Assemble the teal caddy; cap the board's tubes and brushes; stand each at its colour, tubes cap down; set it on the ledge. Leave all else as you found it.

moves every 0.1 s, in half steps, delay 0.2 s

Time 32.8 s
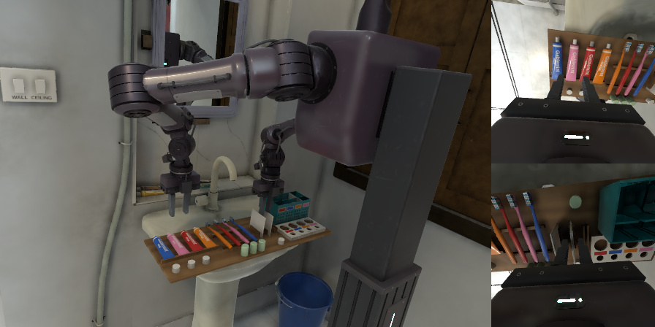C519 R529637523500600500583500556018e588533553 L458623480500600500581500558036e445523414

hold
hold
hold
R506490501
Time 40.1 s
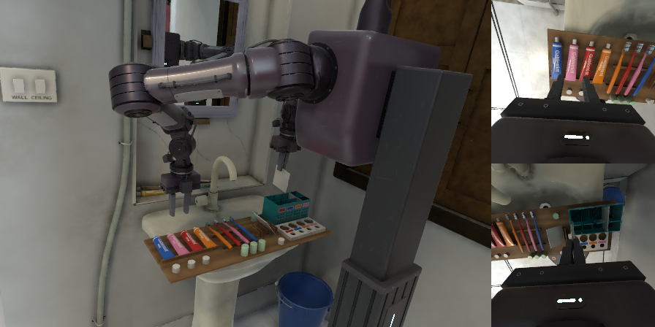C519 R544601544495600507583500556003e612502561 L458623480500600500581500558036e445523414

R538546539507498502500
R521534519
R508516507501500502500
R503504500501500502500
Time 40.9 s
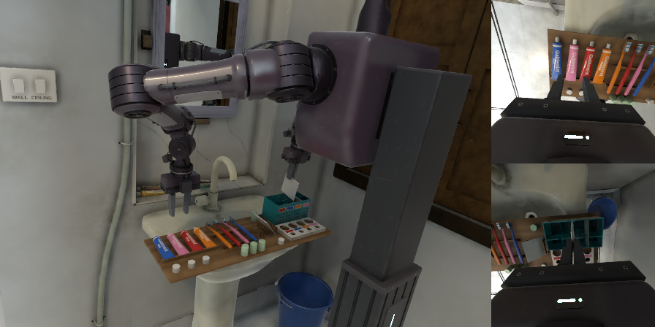C519 R553611555492599511582500557003e622507560 L458623480500600500581500558036e445523414

hold
R499498498
R498498497
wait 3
R503502498
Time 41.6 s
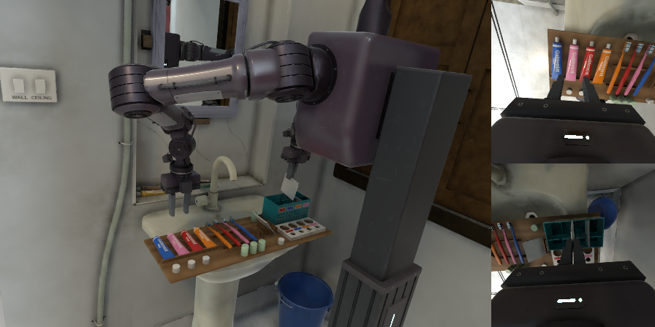C519 R552611554492599511582500557003e622507560 L458623480500600500581500558036e445523414

R503504498497502500500
R503508498
R503510498499500498500
R505512496499500498500
R504510495
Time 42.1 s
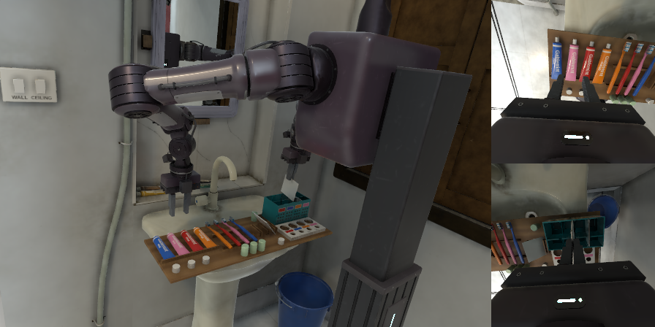C519 R553613554493599510583500556003e621508560 L458623480500600500581500558036e445523414

R502508496495500496500
R502508499489500495500
R498510504487500492500
R496514505487500492500
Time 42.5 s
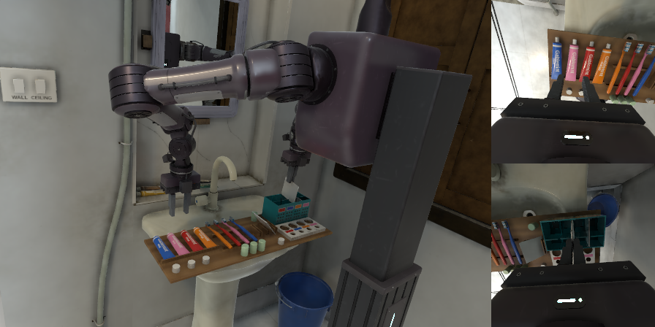C519 R553615554495600507583500556003e620509560 L458623480500600500581500558036e445523414

R496526505490500493500
R498538501494500495500
R502552499
R502560499
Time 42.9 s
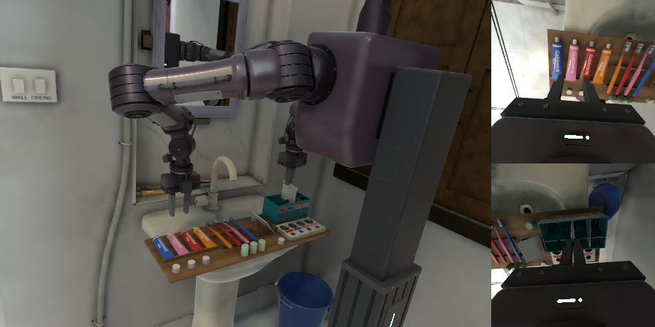C519 R552620555501600499583500556003e613512561 L458623480500600500581500558036e445523414

R502556499
R502544499
R502526499
R502512499500500500516
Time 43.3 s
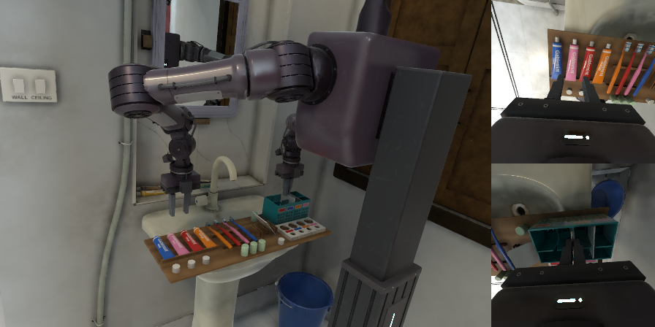C519 R552632555502600498583500556003e610519560 L458623480500600500581500558036e445523414

hold
R502508499
hold
hold
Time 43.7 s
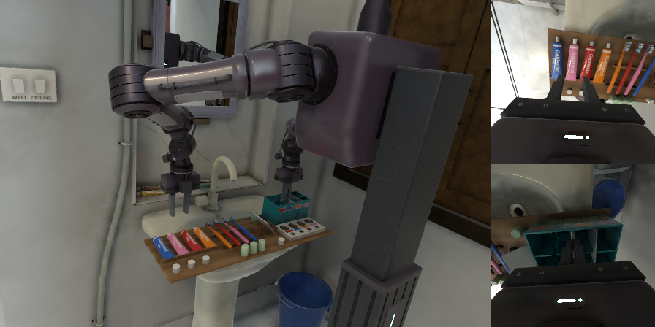C519 R552634555502600498583500556003e609519560 L458623480500600500581500558036e445523414

hold
hold
hold
hold
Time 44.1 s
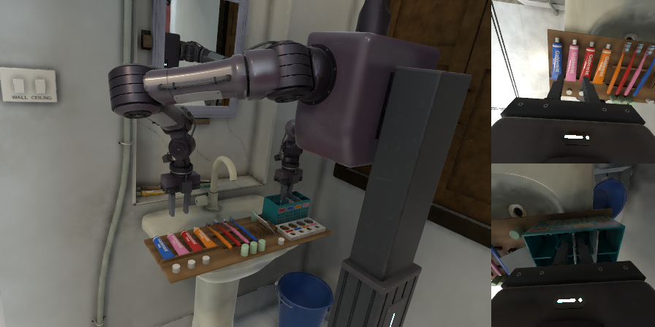C519 R552635555502600498583500556019e609520560 L458623480500600500581500558036e445523414

hold
hold
hold
R500488497
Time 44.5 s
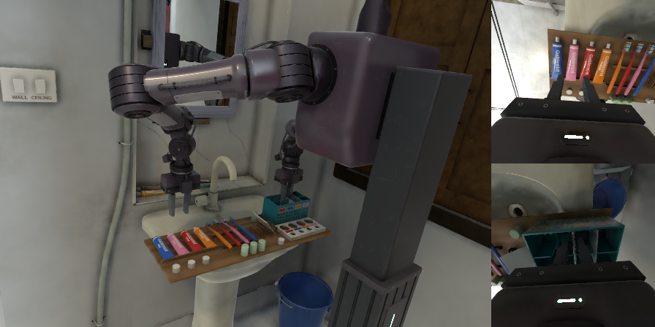C519 R552635555502600498583500556019e609520560 L458623480500600500581500558036e445523414

R498476494e494484502
R486464481503500498500
R470460460504500495505
R451472437507500490500
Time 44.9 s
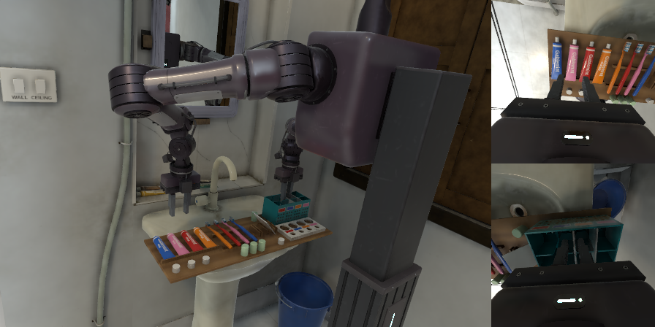C519 R551632555502600499583499556019e608517560 L458623480500600500581500558036e445523414

R436486420511500487500
R426500410511500487500
R425508408511500487500
R432516411511498487500
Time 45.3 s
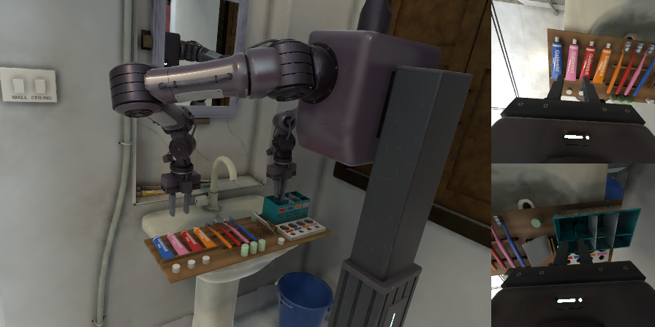C519 R540627540509599505582490556022e588519557 L458623480500600500581500558036e445523414

R441520419509500488500e380520432
R459520441507500492500e405506438
R475514466504500495500e444502457
R491508484502500499500
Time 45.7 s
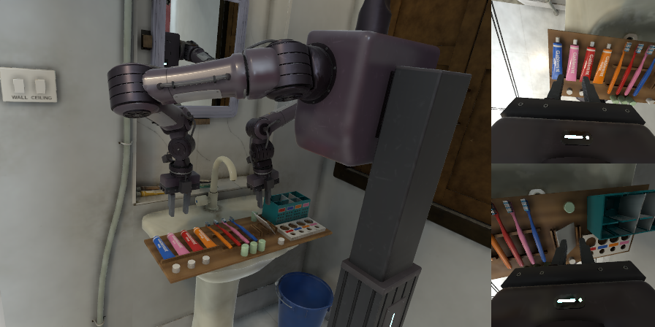C519 R525631521518598512581478555024e564524543 L458623480500600500581500558036e445523414

hold
hold
hold
hold
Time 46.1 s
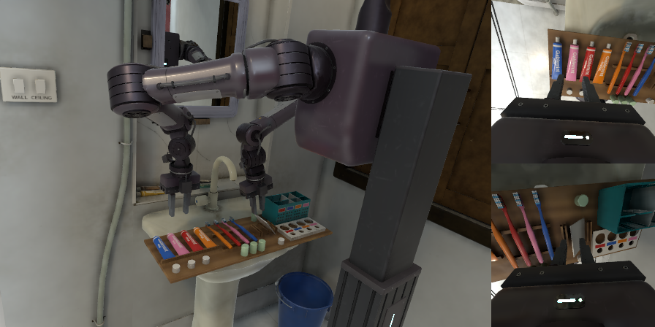C519 R523633518520597514580476554024e561524540 L458623480500600500581500558036e445523415

R503504500
R505510504500498500500
R509522506
R513528508
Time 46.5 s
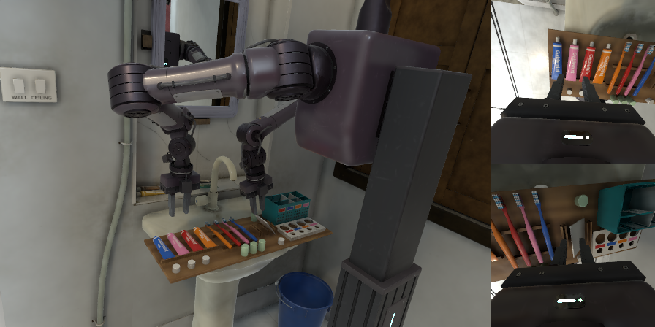C519 R523633519520597514580476555024e561525540 L458623480500600500581500558036e445523414

R513526508
R516518508
R517506510498500504500
R517494510494500509500
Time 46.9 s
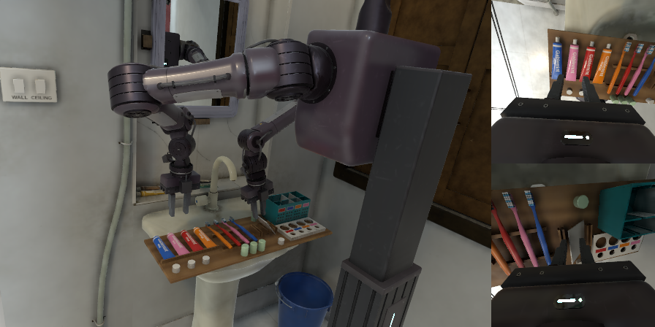C519 R525639520520597514580476555024e563528540 L458623480500600500581500558036e445523414

R518488511493500510500
R520488510493500510500
R520490510493500510500
R517492510494500509500
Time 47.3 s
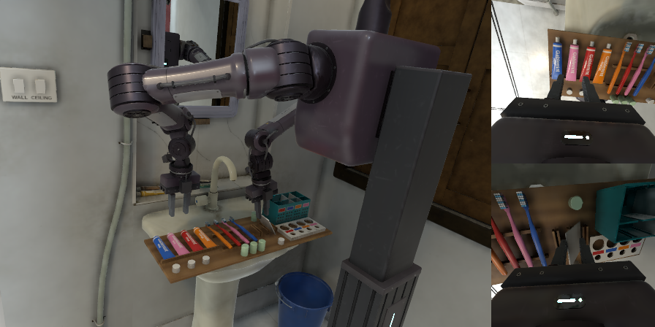C519 R529638523514599510581483556024e571525547 L458623480500600500581500558036e445523414

R513494508496500508500
R510496503496500505500
hold
hold
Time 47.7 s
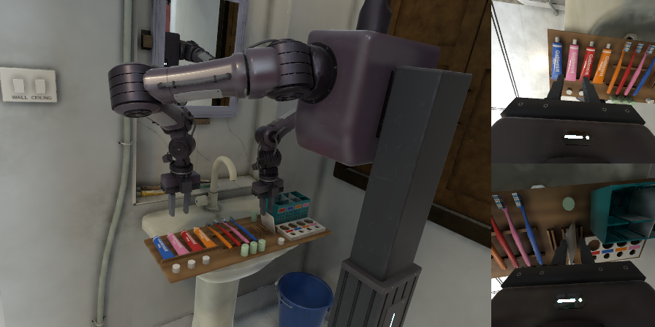C519 R531637525508600505582490557024e578524552 L458623480500600500581500558036e445523414

R503500500500500500476
hold
hold
hold
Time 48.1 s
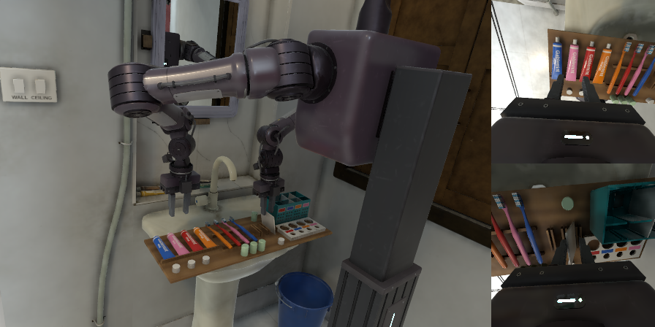C519 R532637525508600505582491557024e578524552 L458623480500600500581500558036e445523414

hold
hold
hold
hold
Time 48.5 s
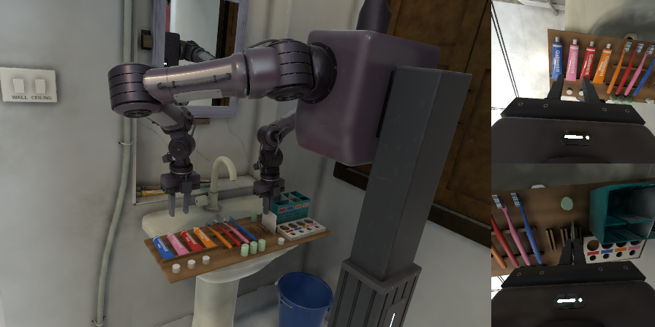C519 R532637525508600505582491557003e578524552 L458623480500600500581500558036e445523414

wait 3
R503500500
hold
hold
R504488499
R504474499
R503454500
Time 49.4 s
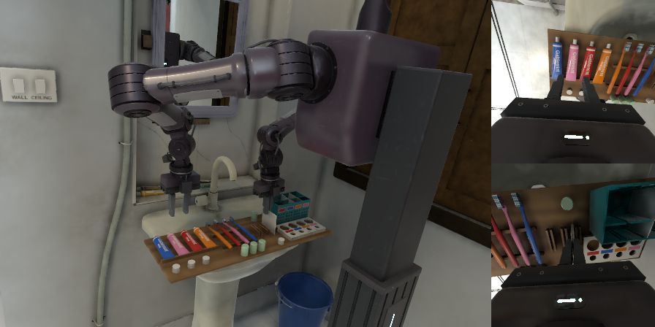C519 R532636525508600505582491557003e578523552 L458623480500600500581500558036e445523414

R502434503
R507420510501500502500
R515416521502500503500
R528424544503500508500e555446521
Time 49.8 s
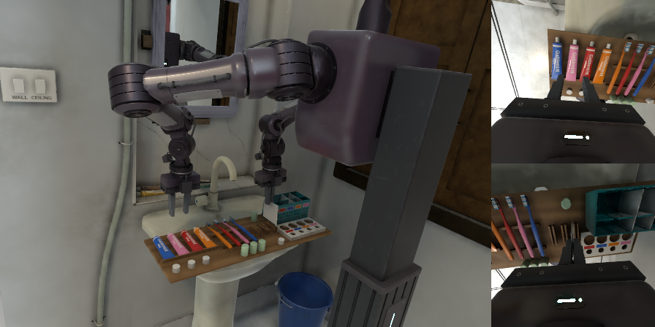C519 R532623526507600505582491557003e582516555 L458623480500600500581500558036e445523414

R537438567504500512500e583446526
R544466577505500514500
R544494577508500514500
R533512558505500511500
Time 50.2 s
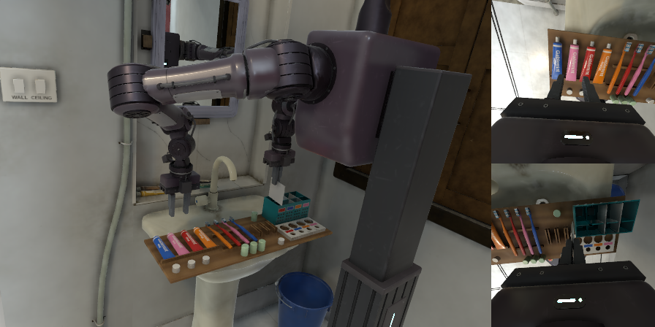C519 R539610539499600508583496556003e599505560 L458623480500600500581500558036e445523414

R520514535503500508500
R511508515
hold
hold
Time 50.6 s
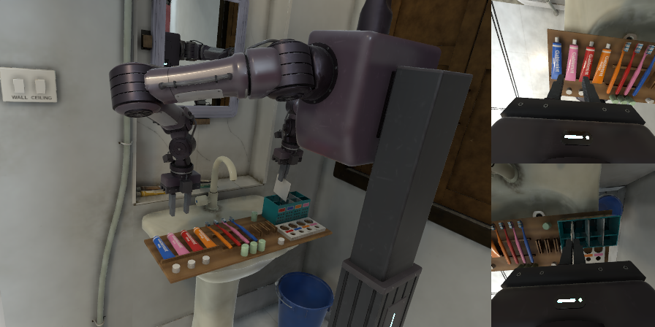C519 R544612549493599511583500556003e610506561 L458623480500600500581500558036e445523414

hold
R502500499
hold
hold
hold
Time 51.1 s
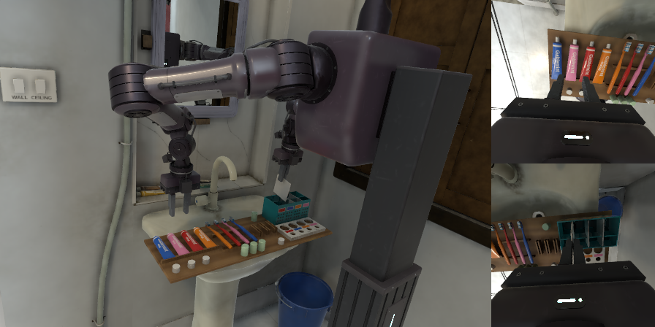C519 R544612548493599511583500556003e610506561 L458623480500600500581500558036e445523414

R502502499
R502504499
R503508498501500502500
R503510498
R505512496
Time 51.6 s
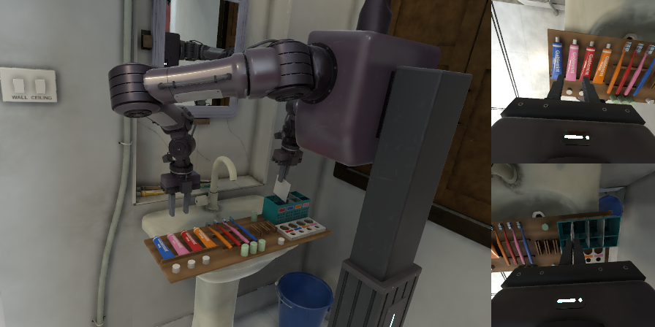C519 R544613548493599512583500556003e609506561 L458623480500600500581500558036e445523414

R505510496497500500500
R503508498495500496500
R500508500491500494500
R498510504487500492500
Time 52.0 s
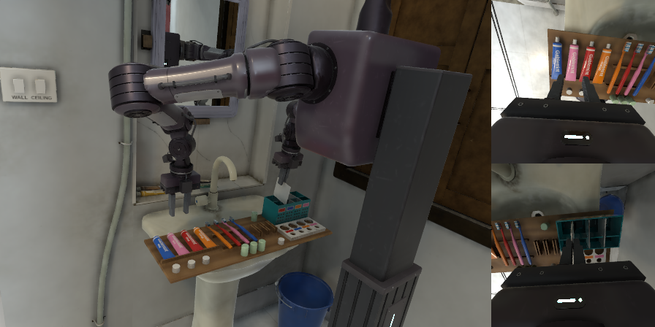C519 R544616548493599510583500556003e609508561 L458623480500600500581500558036e445523414

R496514505486500491500
R498526504490500493500
R501538502495500496500
R501552502
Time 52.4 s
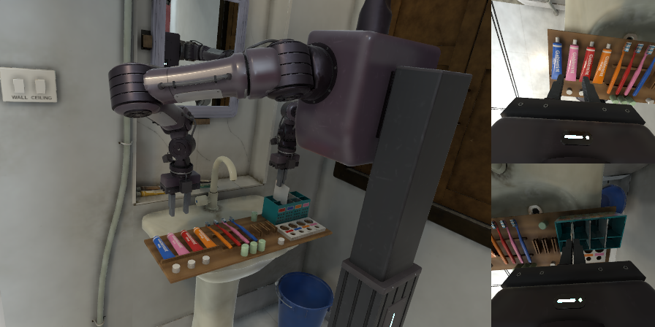C519 R543620549500600501583500556003e605510561 L458623480500600500581500558036e445523414

R502560499
R502554499
R503542500e482518496
R502526499e485512496
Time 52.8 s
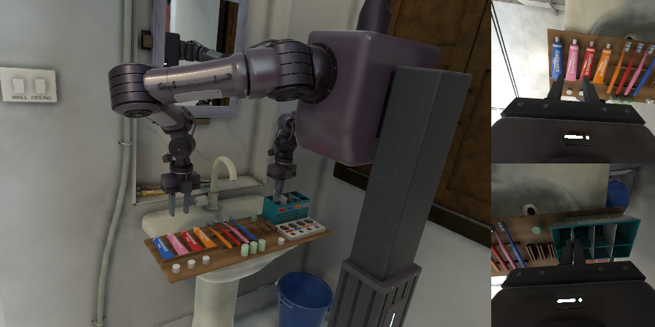C519 R543632549500600500583500556003e601517560 L458623480500600500581500558036e445523414

R500512500500500500516
hold
hold
hold
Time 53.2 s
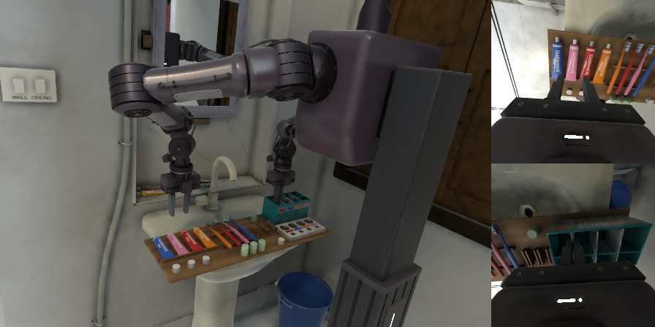C519 R543636550500600500583500556004e599518559 L458623480500600500581500558036e445523414

hold
hold
hold
hold
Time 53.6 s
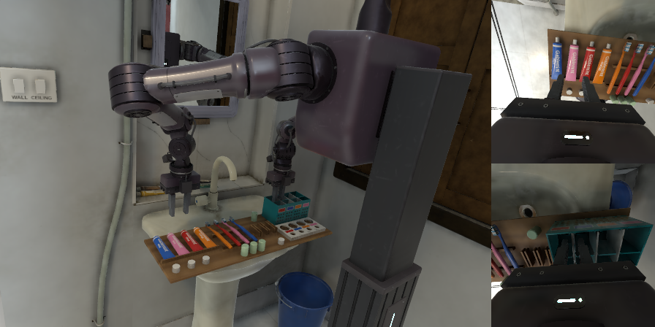C519 R543636550501600500583500556019e599519559 L458623480500600500581500558036e445523414

R503488498
R506472495500500500540
R518454484501500502540
R534446468501500502540
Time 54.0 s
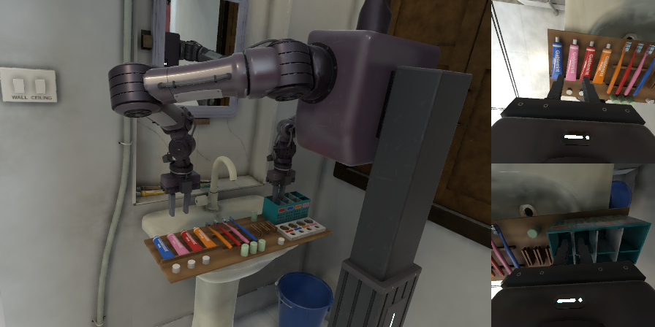C519 R543633549501600500583500556019e601517560 L458623480500600500581500558036e445523414

R556466449500498500540
R574498438500498500540
R571540445500498500540
R556568459500498500540e528548491
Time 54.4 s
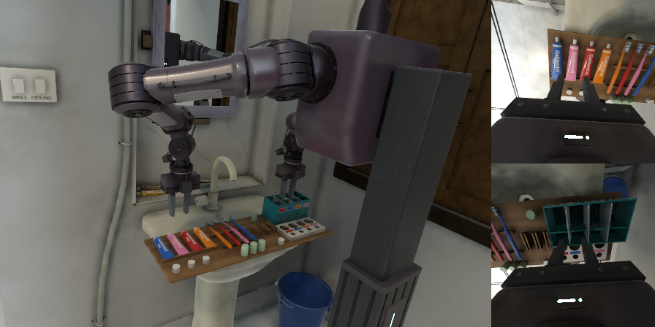C519 R555627540500600501582500557047e612514560 L458623480500600500581500558036e445523414

R533566478500500500540e516548491
R517548493500500500540
R506522498500500500538
hold
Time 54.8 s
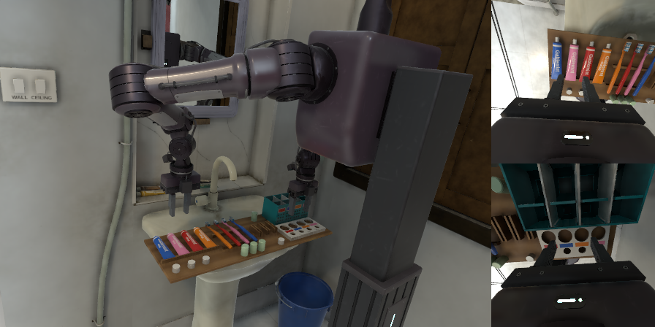C519 R563640534500600501582500558081e615523559 L458623480500600500581500558036e445523414

hold
hold
hold
hold
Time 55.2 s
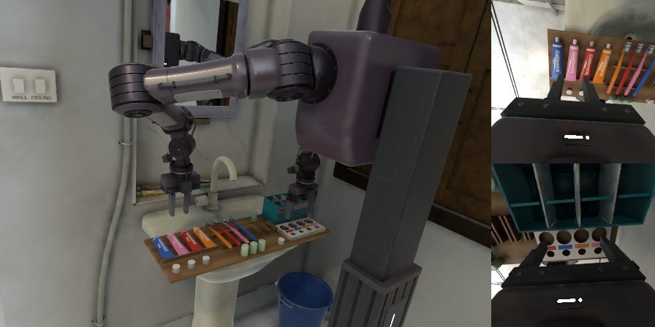C519 R563641534500600501582500558105e615523559 L458623480500600500581500558036e445523414

hold
R502512499
R500524497
R499538496498500501500
R499546498
R500538497
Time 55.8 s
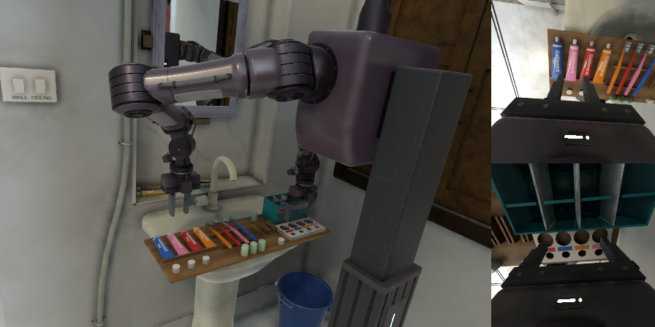C519 R563644534500600500582500557105e614526558 L458623480500600500581500558036e445523414

R502520499500500500500
R502508499
hold
hold
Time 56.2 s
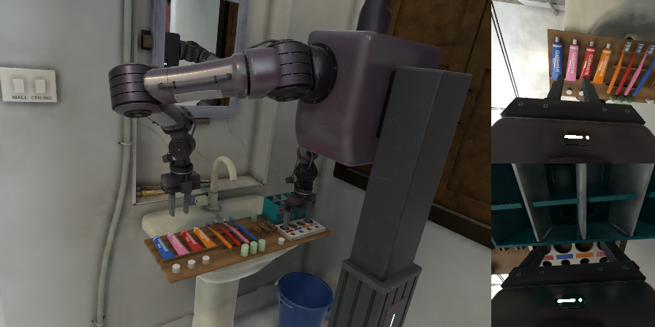C519 R563651534500600500582500557105e612529557 L458623480500600500581500558036e445523414

R502498499500500500476
hold
hold
hold
hold
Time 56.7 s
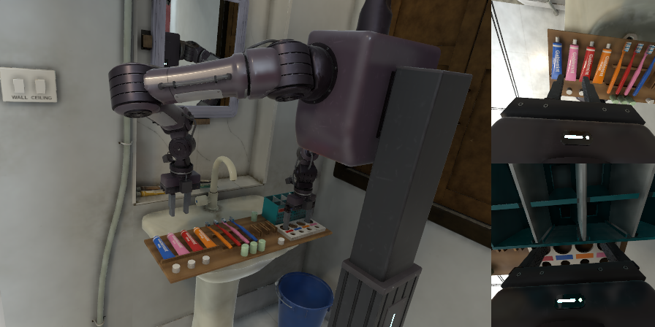C519 R563652534500600500582500557094e612529557 L458623480500600500581500558036e445523414

hold
hold
R502498499500500500490
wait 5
R502486499 L496514505
R502470499 L492532513500502500500
R501446502 L485558521
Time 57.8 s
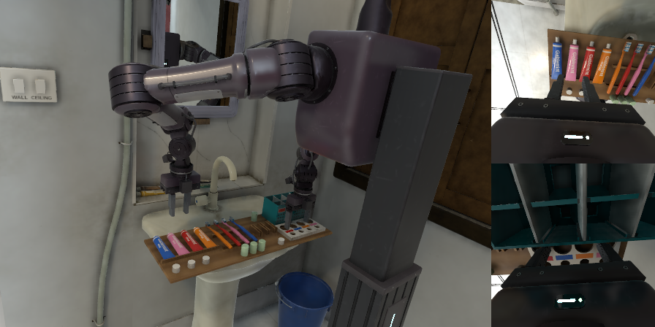C519 R563651534500600500582500558089e612529557 L458623480500600500581500558036e445524415

R500424500e517456510 L482572526501502502500
R502414499e520450510 L486558518501502502500
R500414503500500500500e522456506 L493536508
R493424520501500502500e520462503 L500516503
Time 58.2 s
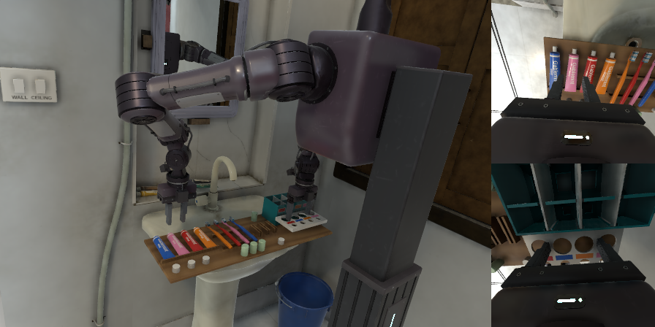C519 R563638534500600500582500557089e617520559 L454636485500600500582500557036e447529422

R484444542504502505500e514466502 L502502499
R474476569504502509500e507480500
R468504585505502511500
R474516569504502509500
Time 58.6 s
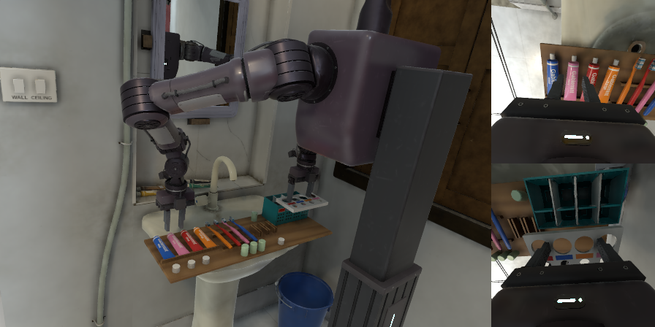C519 R560623540497600501582502557089e621513560 L454640486500600500582500557036e447530423

R484514542504500505500
R491506519
R498500504501500502500
hold
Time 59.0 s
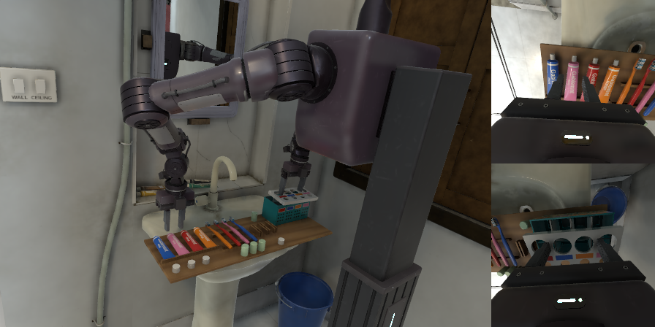C519 R554626554492600504582504556089e620514560 L454640486500600500582500557036e447530423

hold
hold
hold
hold
hold
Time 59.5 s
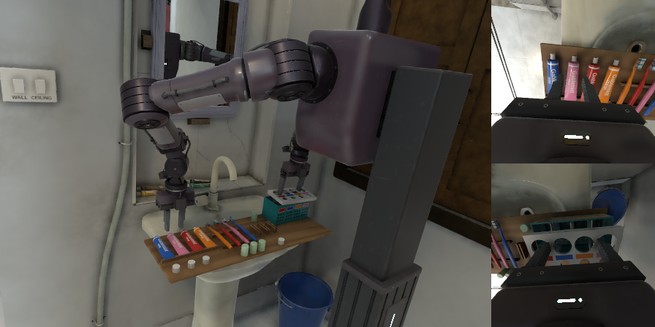C519 R554627554491600504582505556089e621514560 L454640486500600500582500557036e447530423

R500498497
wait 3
R500500503 L500508500
R496500508 L500520500
R491504512 L503536500
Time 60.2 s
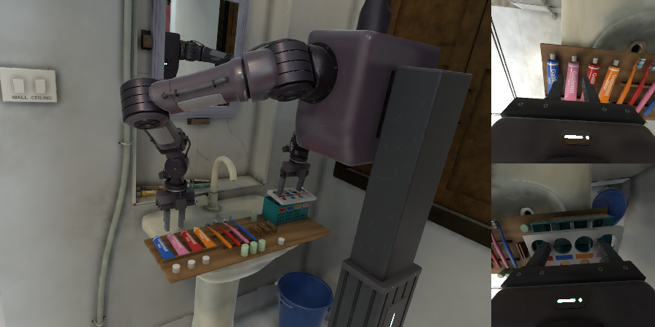C519 R554627554491600504582505556089e620514560 L453641486500600500582500557036e447531423

R491508512 L503546500
R492508509 L503544498
R494506505 L502532499
R493506500500500497500 L500518497
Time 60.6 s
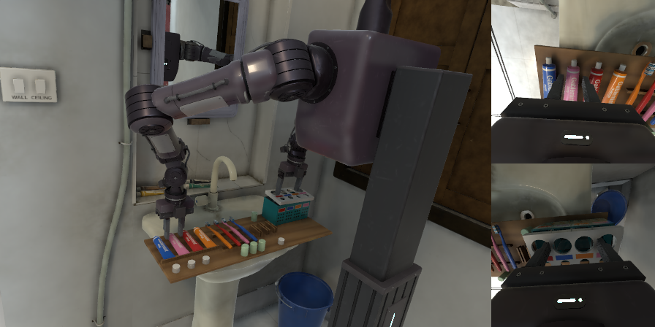C519 R552628557491600504582505556089e618515560 L454650486500600500582500557036e449535427

R493506500499500496500
R496506501497500492500
R499508498493500490500
R502510499494500492500
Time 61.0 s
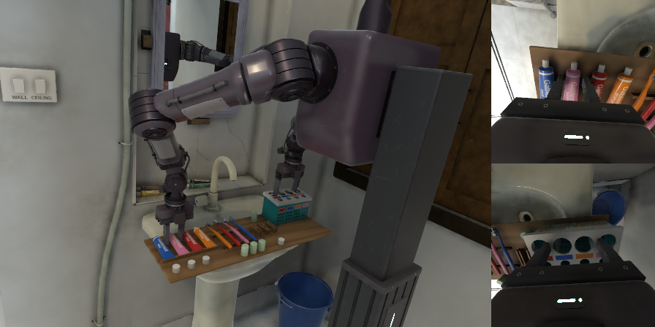C519 R550630557495600503583502556089e613516560 L454652486500600500582500557036e450536427

R503512498496500495500
R503516498 L502498499
R505520496
R505526496500500500500
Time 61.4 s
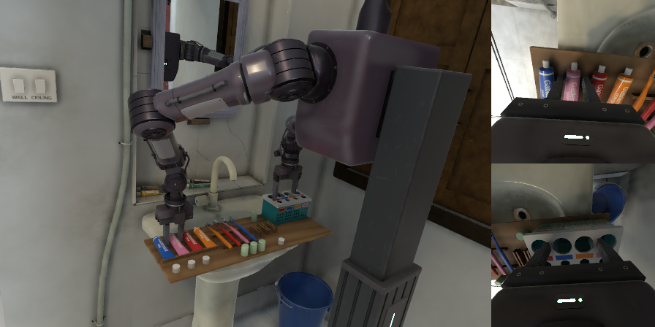C519 R550632557500600500583500556089e610517560 L454652486500600500582500557036e450536427

R506532498
R506528498
R506526498
R506518498
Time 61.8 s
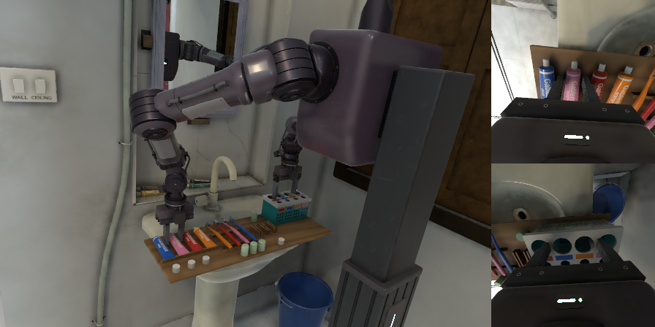C519 R550632557500600500583500556089e609518560 L454652486500600500582500557036e450536428

R506508498
R506502498
R505498496
R505498496
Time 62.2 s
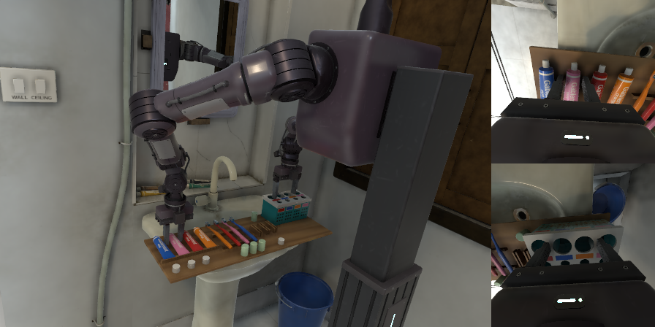C519 R550632557500600500583500556089e610518560 L454652486500600500582500557036e450537428

hold
hold
L502500499500502500486
L502500499
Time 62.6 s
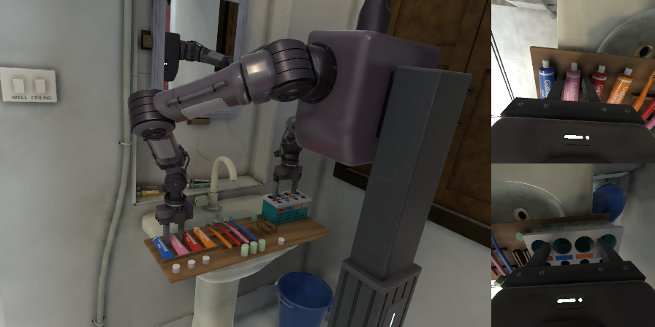C519 R550632557500600500583500556089e610518560 L454652486500600500582500557036e450536427

hold
hold
hold
hold
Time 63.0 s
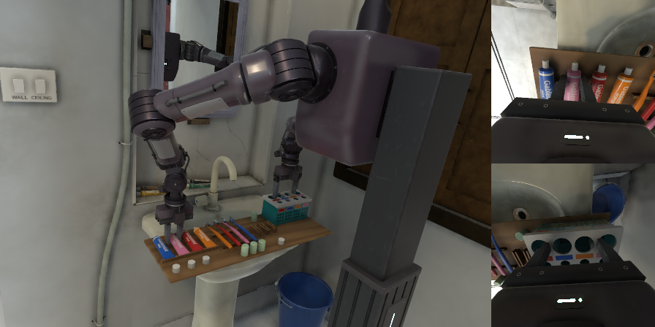C519 R550632557500600500583500556089e610518560 L454652486500600500583500556025e450536427

hold
hold
R502498499499500498510
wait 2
R502498499500500500500
R502498499
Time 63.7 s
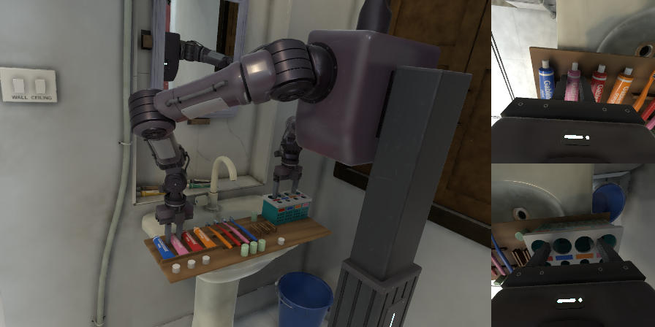C519 R550632557500600500583500556098e610518560 L454652486500600500583500556024e450536427

hold
R502494499 L502494499
R500484497 L502484499
R493468488498500504460 L504470499502498499500
